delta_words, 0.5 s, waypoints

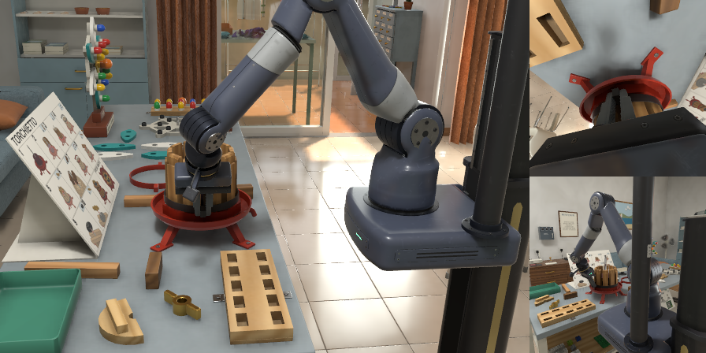R -120 493 1124, -6 90 43, -99 0 -13, 12. Base. Camera 587, 1 35 94, 100 -2 0

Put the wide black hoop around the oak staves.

R down 3 tipaway 0 open 22 B500500500
